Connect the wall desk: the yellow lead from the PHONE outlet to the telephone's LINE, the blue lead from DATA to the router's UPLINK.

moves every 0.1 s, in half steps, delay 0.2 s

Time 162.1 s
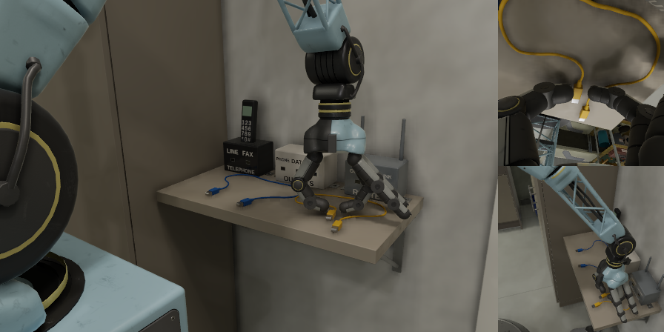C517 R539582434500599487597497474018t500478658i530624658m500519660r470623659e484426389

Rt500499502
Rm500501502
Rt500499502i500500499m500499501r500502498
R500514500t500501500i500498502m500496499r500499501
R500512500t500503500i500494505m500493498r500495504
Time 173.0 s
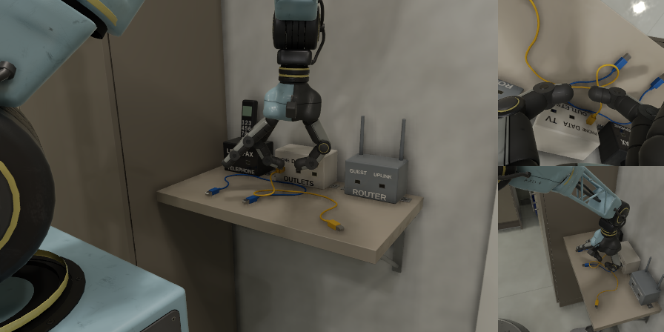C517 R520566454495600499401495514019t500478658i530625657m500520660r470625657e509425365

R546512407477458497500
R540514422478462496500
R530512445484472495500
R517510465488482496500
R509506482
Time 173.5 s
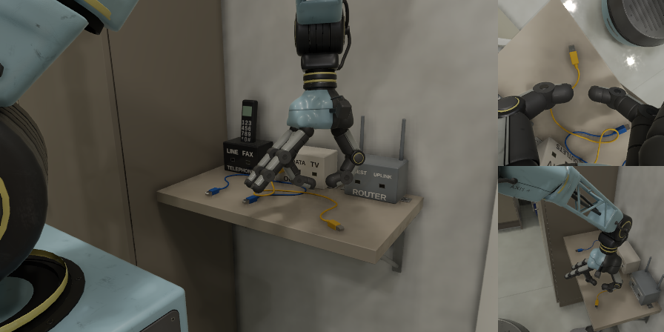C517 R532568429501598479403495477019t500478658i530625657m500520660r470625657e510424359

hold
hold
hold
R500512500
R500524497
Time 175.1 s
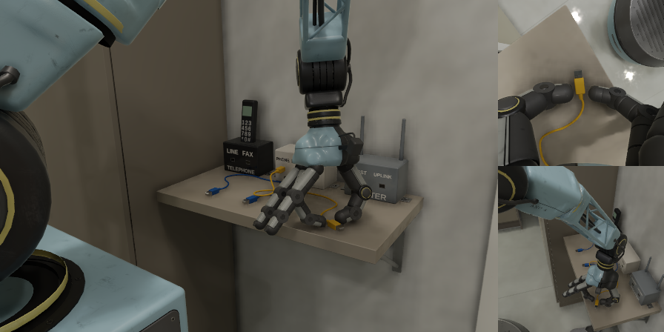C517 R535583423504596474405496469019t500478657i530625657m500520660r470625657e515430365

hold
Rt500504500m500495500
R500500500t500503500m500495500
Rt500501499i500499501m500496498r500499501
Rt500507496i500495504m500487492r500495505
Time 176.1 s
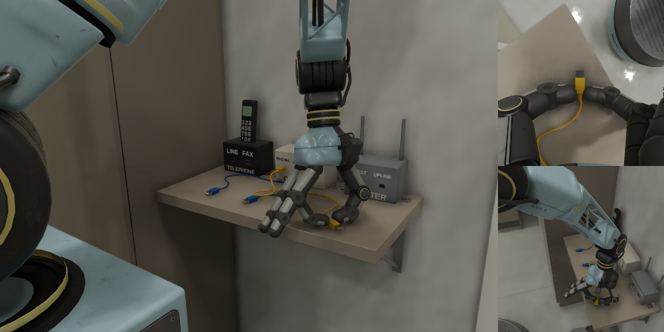C517 R535583423504596474405496469007t500483657i530618663m500513658r470614666e515430365

R488470486513518500500i500492505e464462468
R478464483520534500500i500492505r500502499e444448462
R469462481526552500500e432442458
R464466485524566498500i500493504e432448463
R459472494520576497500
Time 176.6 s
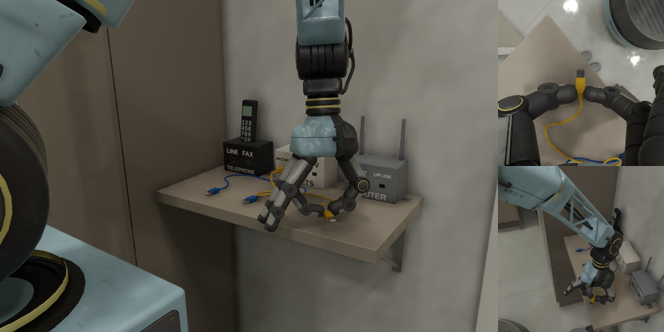C517 R531576421501599485401499487006t500483657i530606671m500513659r470606671e508423359

R458480503514580498500
R455482509510580497500
R455486516504582498500i500498501
R455486523500582500500
R456488527499582502500
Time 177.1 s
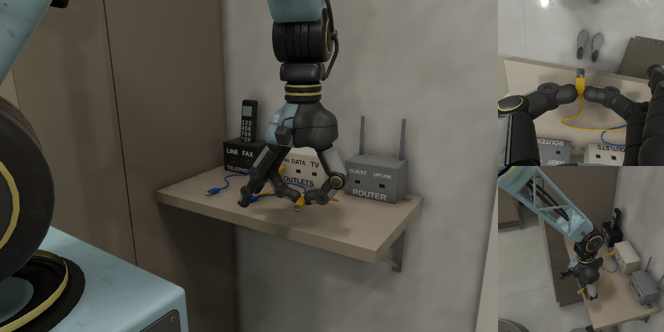C517 R520570421500600499416500555006t500483657i530600675m500513659r470608670e491412354

R456490531500580503500
R456494534502580501500
R458496538500578500500
R458496541500578500500
R460496545499578502500
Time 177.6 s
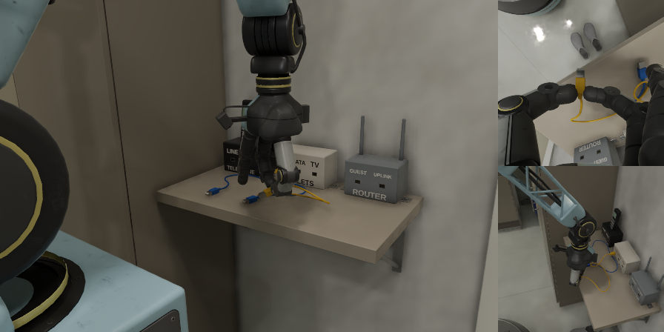C517 R508568429499600500476500597006t500483657i530598675m500513659r470608670e480410360

R461498548502578501500
R461500551500578500500
R460502555500578500500
R462502559502578501500
R464504563502580501500
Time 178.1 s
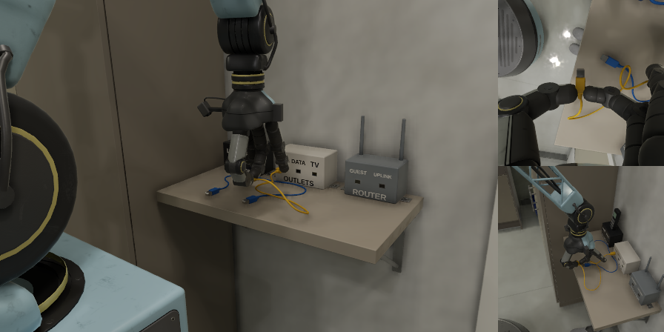C517 R498567442500600500547500588006t500483657i530598675m500513659r470608670e472411369

R464504566500580500500
R462508572500582500500
R464508573502582501500
R468510574502578501500
R473510570502570501500e483526545
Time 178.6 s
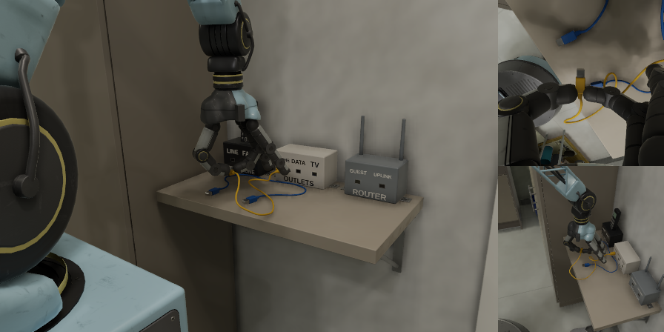C517 R488569460500600500594500533006t500483657i530598675m500513659r470608670e463415382

R477510566504566501500e496524535
R482510562511564499500e500518526
R481512564516560499500e504514521
R482512562520558497500e505512516
R488514559524552496500t500516491i500499500m500474484e500510513
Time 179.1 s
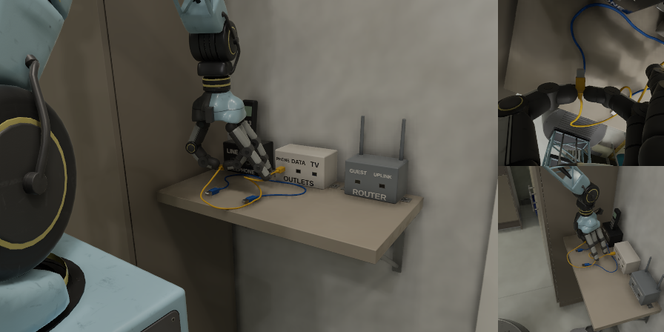C517 R482572478501600505596500471006t500483657i530598675m500513659r470608670e458422393

R491510538518534496500e494506508
R495504516510514497500e493500502
Ri500497501m500474483
R501498498
hold
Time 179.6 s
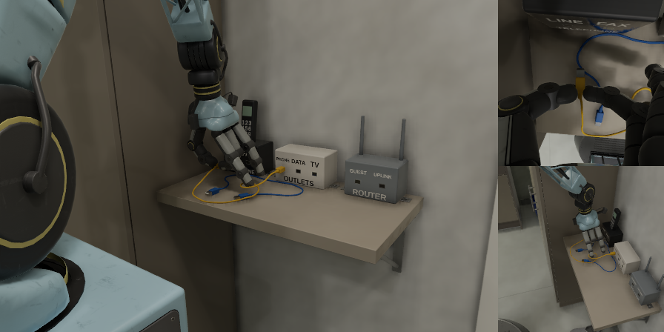C517 R480574489507598517582503443006t500483657i530597675m500513660r470608670e458424397

hold
hold
hold
hold
hold
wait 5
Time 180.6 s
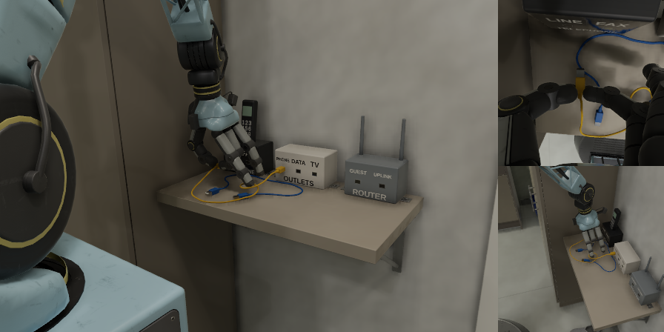C517 R480574489507598517582504443006t500483657i530595676m500513660r470608670e458424396

hold
hold
hold
R500500500500502500500
hold
hold
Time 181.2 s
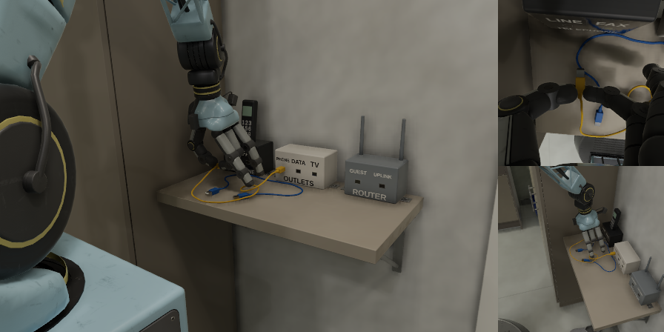C517 R480574489507598517582504443006t500483657i530595676m500513660r470608670e458424396

hold
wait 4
Re511500499
hold
Re521500496
hold
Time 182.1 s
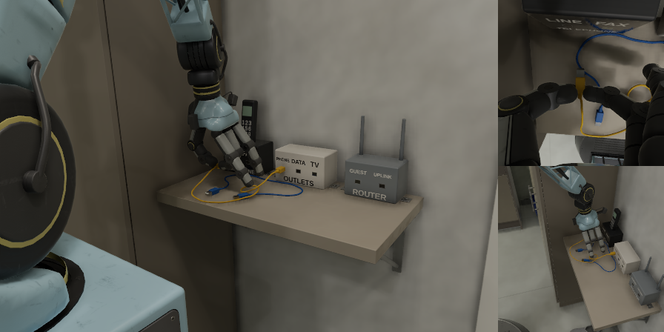C517 R480574489508598517582504442006t500483657i530595676m500513660r470608670e459424396

R502500504502502501500e514502498
R500502507503504500500e503502500
R500504513507508498500e491502505
R497504518510510497500e482502507
R496504515507510498500e485502506
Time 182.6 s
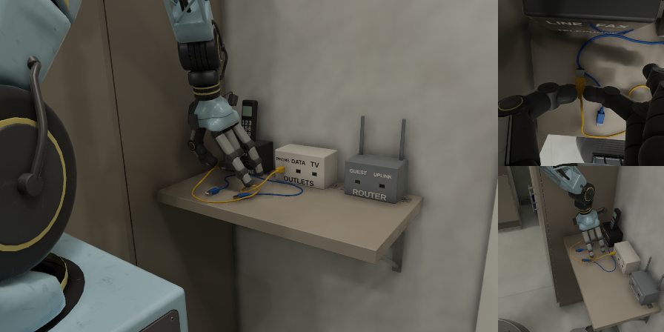C517 R480574490508598518581504441006t500483657i530595676m500513660r470608670e462425396

R498504509504508498500e491502505
R501500506504504498500e496500502
R500500503503502500500
hold
hold
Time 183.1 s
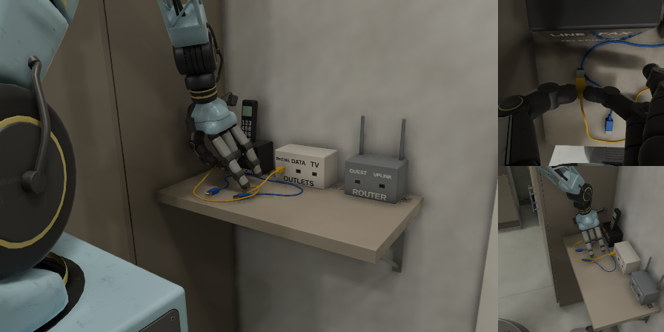C517 R480575493511597522576506436006t500483657i530595676m500513660r470608670e459425397

hold
R502500507501498498500
R505502516501496498500
R506502525501494498500
R508502529504494498500
R508502526
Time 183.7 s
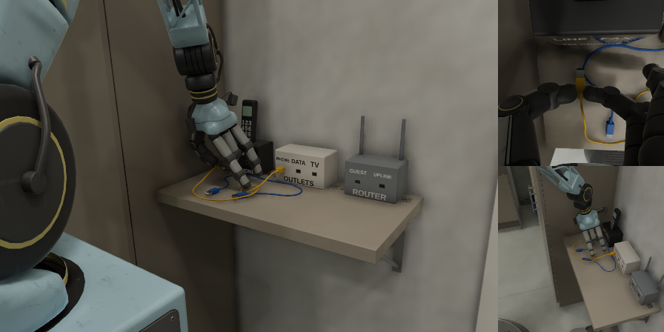C517 R480575495512596524577506437006t500483657i530595676m500513660r470608670e459426398

R510500523503498500500
R509500517
R509500512
R505500509
R505500506
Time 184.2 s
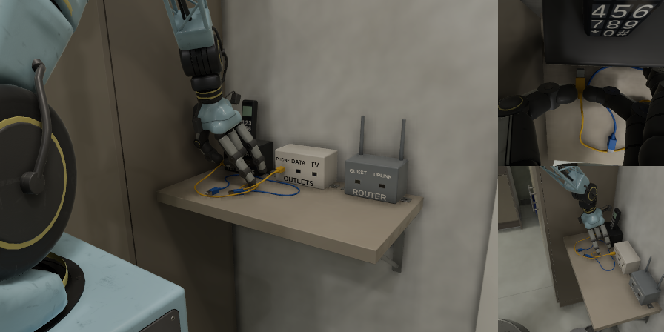C517 R483576501512596526579507439006t500483657i530595676m500513660r470608670e461428401

hold
hold
hold
hold
Re515502497
Re524502496
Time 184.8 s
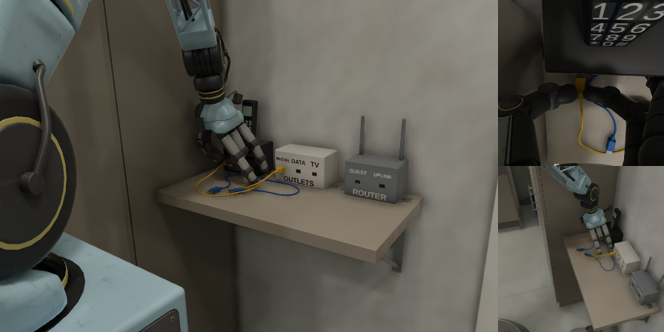C517 R483576502512596526579507439006t500483657i530595676m500513660r470608670e462429402

Re525502497
R500498500498500499500
R503500500497502498500
R503500500498504496500
R504500501496506495500
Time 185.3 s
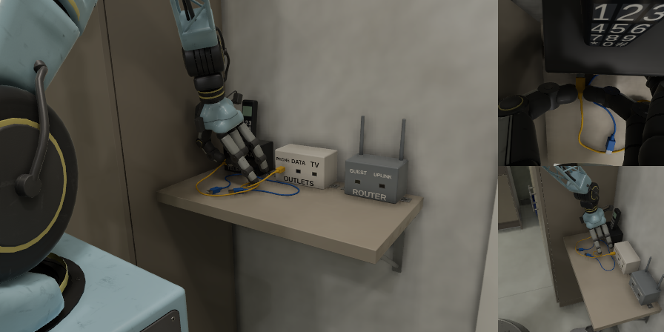C517 R484576502512596525579506439006t500483657i530595676m500513660r470608670e465429401

R506500502495508494500
R506500502495506494500
R508500503496506495500
R506502505498506499500t500518489m500474482
R506502505500508503500
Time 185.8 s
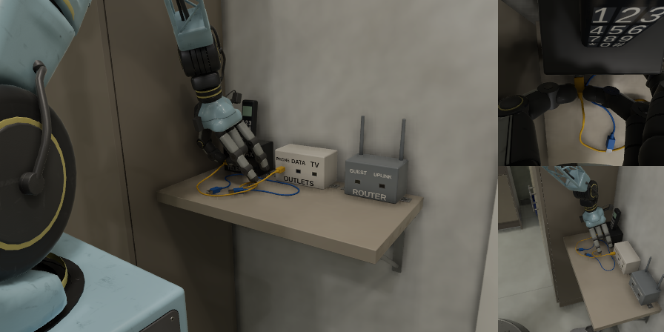C517 R484576502517596522577501436007t500483659i530595676m500512660r470608670e461430403

R506500505504508505500
R507500508504508505500
R510500510502506504500
R511502511
R511500511
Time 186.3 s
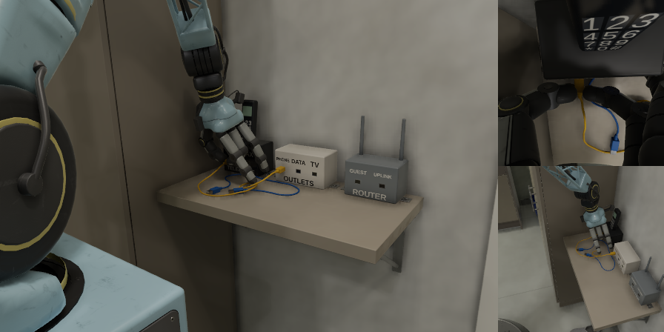C517 R484576504514596524574506433006t500483659i530595676m500512660r470608670e463430403

R511500511
hold
R511502509
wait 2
R506502505
R504502501
R502502497
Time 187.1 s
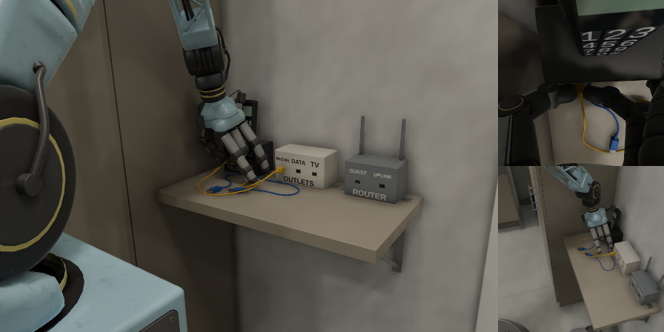C517 R485576504514596524574506433007t500483659i530595676m500513660r470608670e464431403

R500502493
hold
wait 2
R504502498
R507502500
Rt500513492i500508496m500481488r500504497
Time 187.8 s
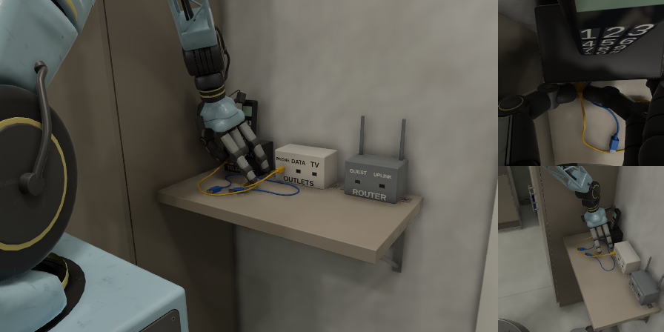C517 R485576504514596524573506432006t500483659i530595676m500512660r470608670e463430403

R506502499t500503497i500520489m500495496r500511492
R505502496t500496499i500522487m500506499r500510493
R505502494t500495500i500522485m500508500r500509493
R502498494t500496500i500508494m500508501r500506495
R500494490t500496500i500511492m500504501
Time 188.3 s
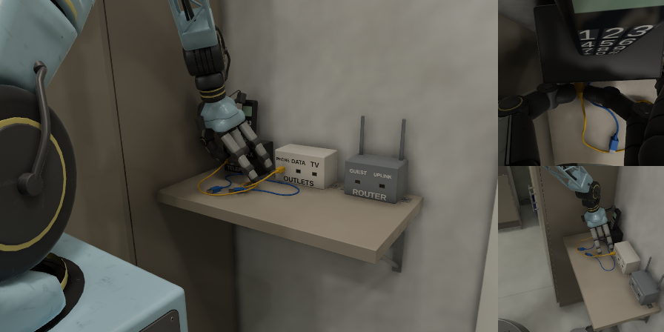C517 R485576504514596524573506432009t500481658i530611668m500513660r470617664e463430403

R501482483499504502500i500513490m500501500r500505495
R502470471496510502500i500515488r500503497
R508460453490520507500t500499500i500512489r500503497
R512462436480528513500t500501500i500504496r500505496
R526466417473540522500i500501499
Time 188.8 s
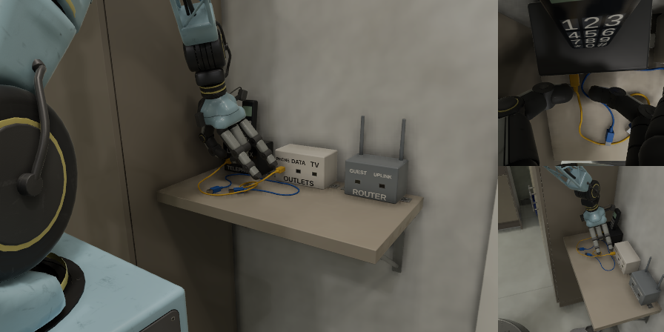C517 R486572501514596523572507430020t500477658i530622660m500520660r470621660e463428399

R532476406468550528500i500499501r500503497
R537488410471548528500
R533500422478538526500i500499501
R526506444485526519500
R518508463489514511500
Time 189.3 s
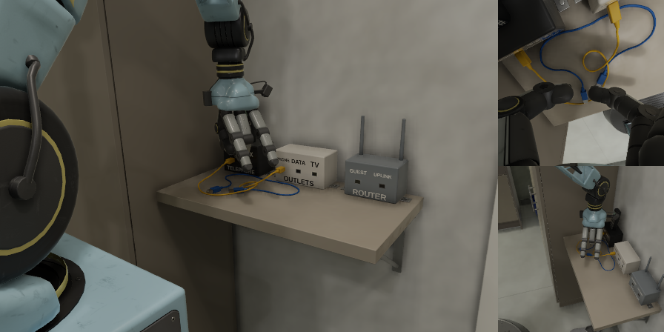C517 R491565479499600500541500409019t500478658i530625656m500520660r470625656e469423391

R508506483494506505500
hold
R501500498
hold
hold
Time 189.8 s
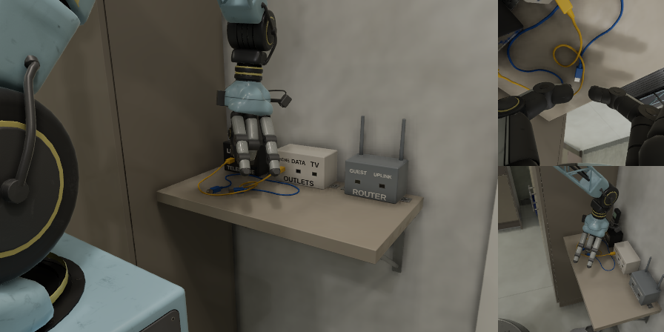C517 R494566470489599493529496404019t500478658i530625657m500520660r470625656e474423390

hold
R493498502500492500500
R484496505498480499500
R468496508497464498500
R456496511495450496500e490506513
R451496515494442495500
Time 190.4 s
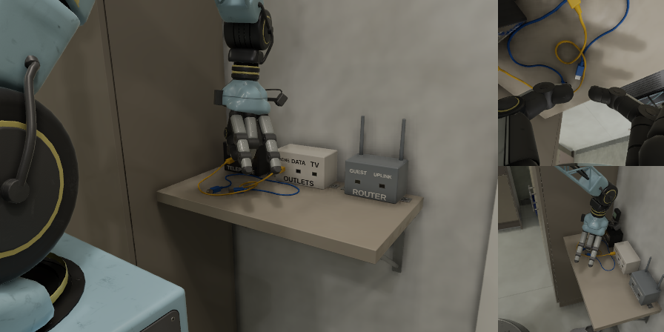C517 R492566471491599491538495408019t500478658i530625657m500520660r470625656e474423391

R453498515494444495500
R464504510495458496500
R478506506497474498500
R492504501498488499500
R497502500500496500500
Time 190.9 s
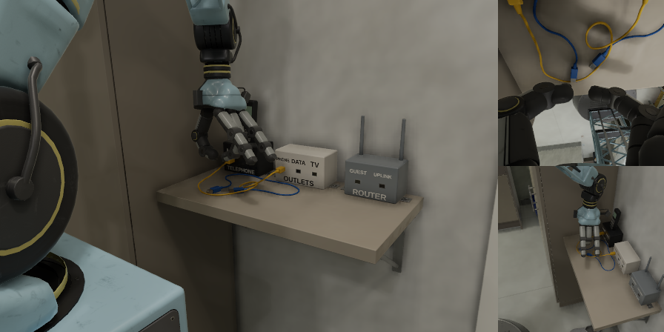C517 R482566474500599484574489434019t500478658i530625657m500520660r470625656e470425395

hold
R500500500
hold
R500508500
R501520498
R503536500
R503548500
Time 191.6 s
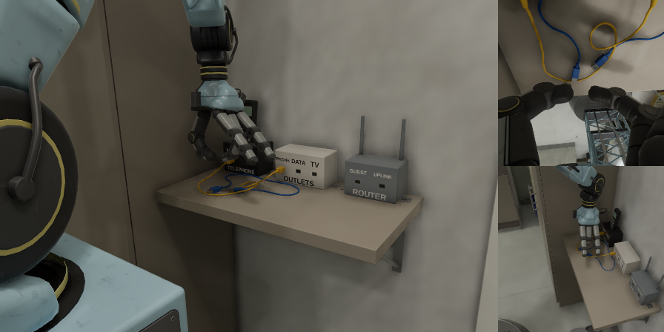C517 R481566474501599484577489437019t500478658i530625657m500520660r470625656e469426396

R502556501500498500500
R500554500
R500542500
R501530498
R503518500
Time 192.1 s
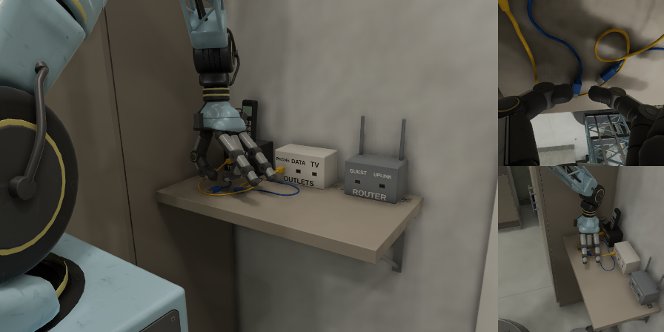C517 R481579474501599483577489437019t500478658i530625657m500520660r470625656e471431402

Re509504502
R502504501
hold
R500504500m500501502
Rt500500501
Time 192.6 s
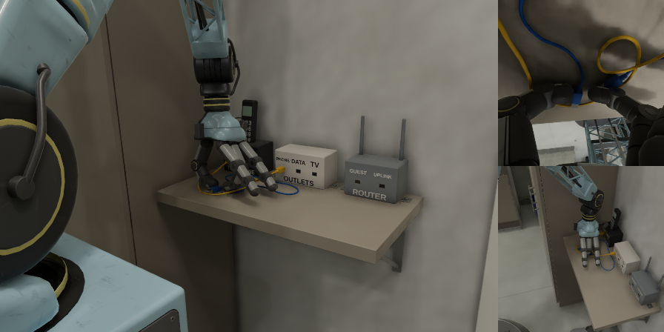C517 R482583474501599483577489437018t500478657i530625657m500519659r470625656e472433404

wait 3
Rt500499501m500502501
hold
Rm500503502
hold
Rt500499502
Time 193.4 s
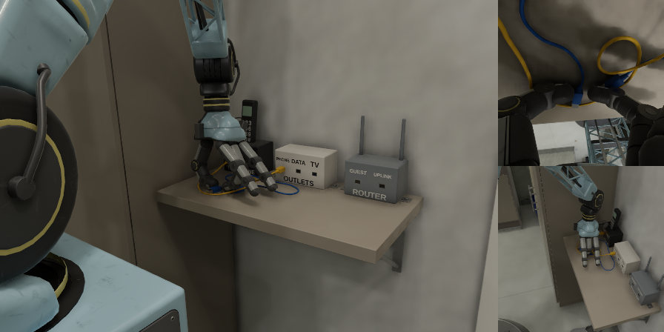C517 R481583474501599484577489438017t500479657i530625657m500519660r470625656e472433404

hold
hold
Rt500503500m500497500
Rt500505500m500495500
Rm500495500
Rm500495500
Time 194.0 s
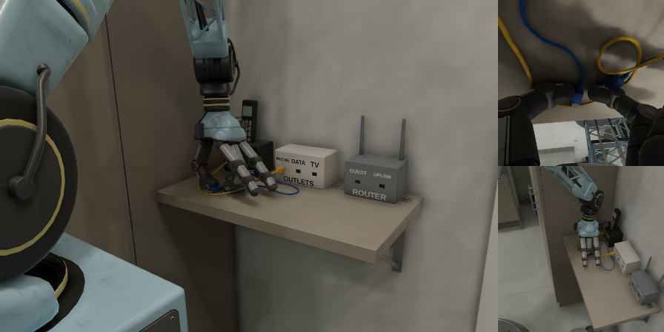C517 R481583475501599484577489438015t500480658i530625657m500518660r470625656e472433404

Rt500500499m500496498r500499501
Rt500506496i500494505m500486492r500494505
Rt500512492i500493506m500478485r500493506
Rt500515491i500492506m500477485r500493506
R498500499t500516491i500492506m500476485r500492506
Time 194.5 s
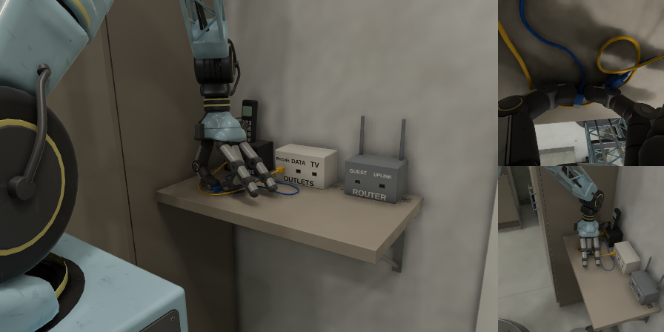C517 R482583474501599483577489437007t500482657i530622659m500513659r470622659e472433404

R498496499i500492506r500492506
R498484496502496501500i500492505r500492506
R499468489502488501500t500513492i500492505m500480488r500492505
R499454482502472501500t500509495i500492505m500485492r500492505
R500446474502454501500t500507496i500492505m500489494r500492505
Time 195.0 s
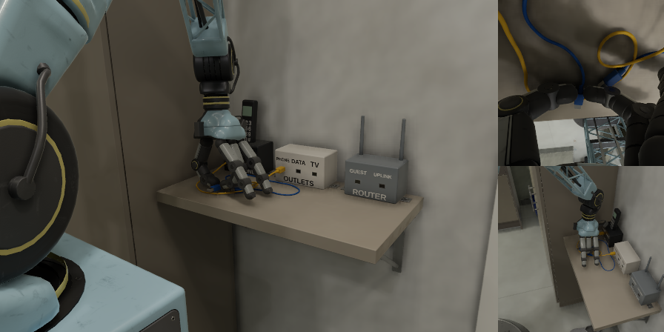C517 R481581474501599484579489439007t500483657i530609668m500513659r470611668e472432403

R503446470500436500500i500492505m500488494r500492505
R509452469499424502500t500509495i500492504m500485492
R512462471500420503500t500511493m500483490r500497501
R518468473500420503500t500513492m500480488e521474450
R520472477499418502500t500514491i500498501m500478486e524478456
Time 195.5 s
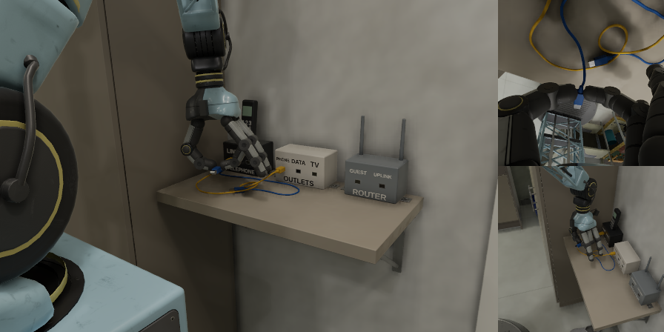C517 R482568467507599487599491487007t500483657i530598675m500513659r470599675e471423391

R523480480499418502500t500516490m500476484r500497501e523484460
R523484483498418503500e524486463
R527488485498418503500t500517490m500475484r500496501e527490465
R530494490499418502500r500498501e532492469
R533496493499420502500
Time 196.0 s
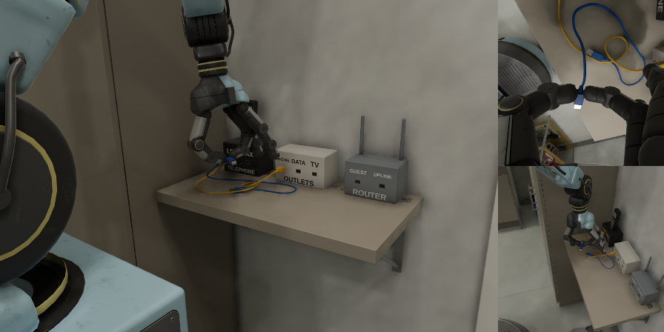C517 R488562462512599494580494559007t500483657i530595676m500513659r470596676e477417379

R535500494499420502500
R535506497499418502500
R538508499497418500500
R540512503497418500500
R542518507497418500500e567524486
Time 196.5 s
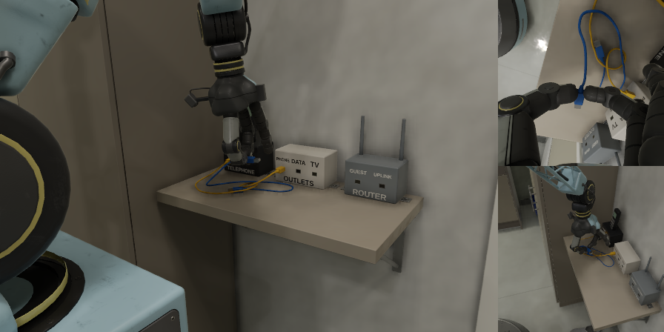C517 R497562460512599502518496598006t500484658i530595676m500513660r470595676e486417372

R545520510497418500500e574532486
R547524514498418499500e576538490
R547530518498418499500
R544534521498422499500
R542534525498432499500
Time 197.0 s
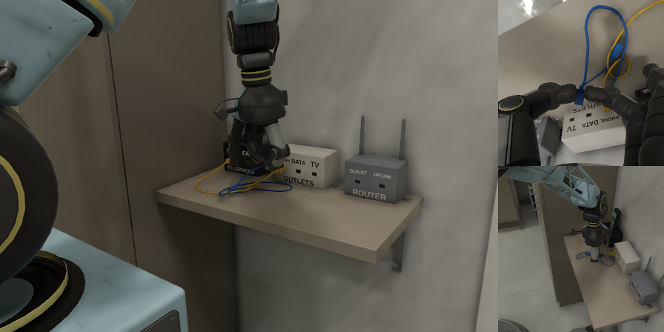C517 R508567463508599507445498584006t500484658i530595676m500513660r470595676e504424368

R534530521500448497500
R524524518501466498500
R513514510501482498500
hold
R500500500500498500500t500515490i500499500m500476486r500499500
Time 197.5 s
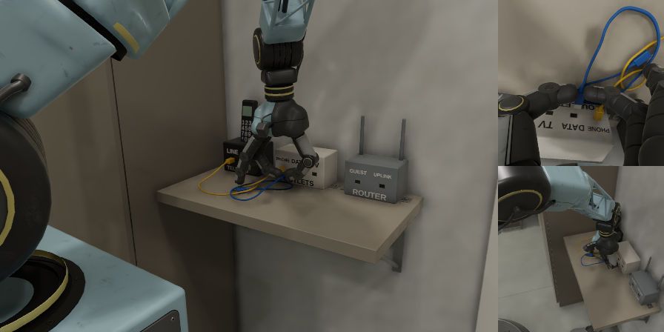C517 R517575468505599509412500548006t500484658i530595676m500513660r470595676e520436370

Rt500512493i500497501m500481490r500497501
Rt500508495i500495502m500486494r500495502
Ri500498501m500488494r500498501
R502500501i500501500r500501500
R505500504502500501500i500502499
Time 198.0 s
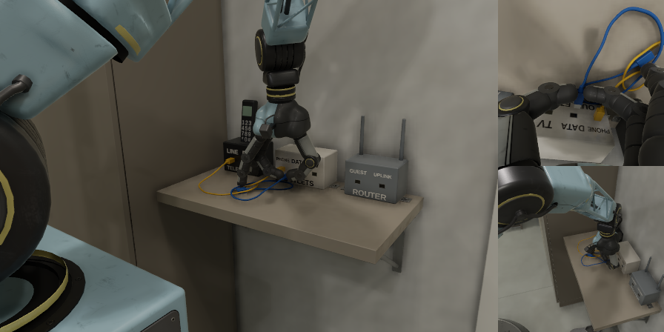C517 R518576468504599509411500546006t500483658i530591678m500513660r470591678e521437370

R510502507502502504500
R513502510501502506500
R513502513501502506500i500502499r500501499
R512500514
R510500513
